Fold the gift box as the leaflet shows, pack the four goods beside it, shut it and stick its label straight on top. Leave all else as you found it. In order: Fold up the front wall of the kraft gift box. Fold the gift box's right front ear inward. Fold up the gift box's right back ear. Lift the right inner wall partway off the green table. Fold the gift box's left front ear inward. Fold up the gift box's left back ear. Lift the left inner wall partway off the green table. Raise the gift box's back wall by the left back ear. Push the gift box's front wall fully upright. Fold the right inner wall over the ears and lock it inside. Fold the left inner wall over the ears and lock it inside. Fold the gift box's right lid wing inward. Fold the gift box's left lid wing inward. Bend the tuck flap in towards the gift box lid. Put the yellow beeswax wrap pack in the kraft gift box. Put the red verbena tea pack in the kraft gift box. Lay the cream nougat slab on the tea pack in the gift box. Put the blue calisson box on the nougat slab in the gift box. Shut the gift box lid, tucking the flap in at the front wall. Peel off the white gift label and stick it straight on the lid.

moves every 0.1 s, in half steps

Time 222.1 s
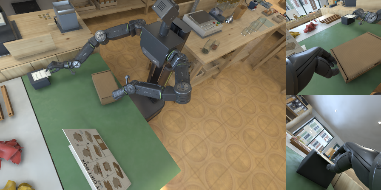C557 R360739431425555462451416475009t513525605i513557605m505536562r492534555l482533550e452697496 L491726388496590543590485541012t513473604i518449606m503448606r489448602l477446592e581657355

Rt500506500i500496500
Rt499505500i500495500
Rt499505500
Rt500506500i501495500
Rt500506500i500495500
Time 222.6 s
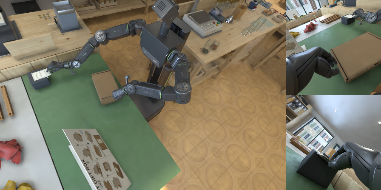C557 R360739431425555462451416475000t512532605i513550605m505536562r492534555l482533550e452697496 L491726388496590543590485541012t513473604i518449606m503448606r489448602l477446592e581657355

Rt500505499i500495500
Ri500495500
Ri501495500
R502488500t501505498i501496498l500500499
R500476500t501510497i501492497m500500498r500500498l501500498
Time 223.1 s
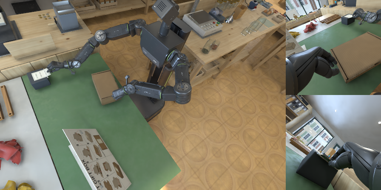C557 R360739431425555462451416475000t512535605i514546606m505536562r492534555l482533550e452697496 L491727388496590543590485541012t513473604i518449606m503448606r489448602l477446592e581657355

R500462498t502515495i502489495m500500497
R498454498t501513495r500500497l501500498
R498446498t501511496i502488495m500500497l501500498
R496442496m500500497r500500498
R494436496r500500498l500500498e490462508
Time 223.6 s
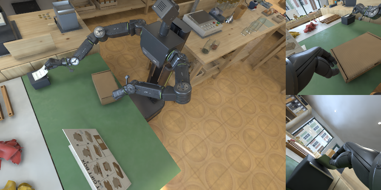C557 R359730430425555462451416475000t512538604i514546605m505537558r492534552l483533547e450692500 L491726388495590543590485541012t513473604i518449606m503448606r489448602l477446592e581657355

R494432494m500500497r500500498l500500498
R498426496r499500498
R502422500
R508420506t502510496m500500498r500500498l500500498
R510426508
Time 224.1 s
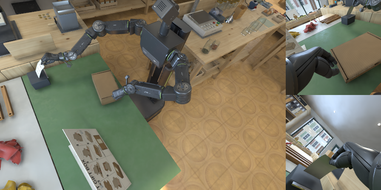C557 R359716430425555462451416475000t512538604i514546605m505537555r492534549l482533545e448684504 L491727388496590543590485541012t513473604i518449606m503448606r489448602l477446592e581657355

R510444506
Rm500501498r500501499l500501499
hold
hold
hold
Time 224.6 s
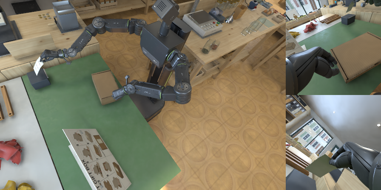C557 R359711430425555462451416475000t513538604i514546605m505538553r492535548l482534543e447680508 L491727388496590543590485541012t513473604i518449606m503448606r489448602l477446592e581657355

R526496487498498500500r499501499l500501500e500492498 L518498480496498500500
R553494473498496500500 L533498457490496498500
R585490454498494502500 L552498429482494496500
R607488440498492502500 L564498411478492496500
R619488431498490502500e500490496 L572498396474490495500e584518494
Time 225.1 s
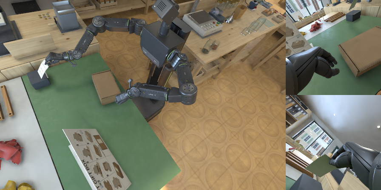C557 R372710423426554459453416475000t513538604i514546605m505538553r491536547l482535543e447678509 L499726377495594534589488545012t513473604i518449606m503448606r489448602l477446592e589656354

R625490429498488502500e500490488 L576500392474490495500e586522498
R627490429496488502500e500492480 L578500388474488495500
R627490429496488502500e501498470 L578500388472490495500e582526506
R626490427496490502500e501500464 L578498388472488495500e578526508
R626490427496490502500e503504456 L578500390472490493500
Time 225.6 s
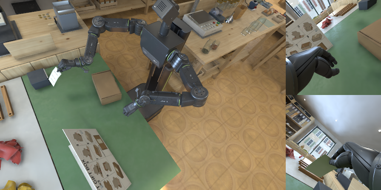C557 R396708408429552453456414473000t513538604i514546605m505538553r491536547l482535543e447677506 L513727355497599517585494553012t513473604i518449606m503448606r489448602l477446592e606661355

R627490429498490502500e505506448 L576498392474488495500
R627490429498488502500e507506444 L572500398474490495500
R627490429496488500500e509506440 L560500417478492494500e544518511
R627490429496488500500e511510432 L549500433482494494500e530516507
R627490429496488500500e515520434 L531500457
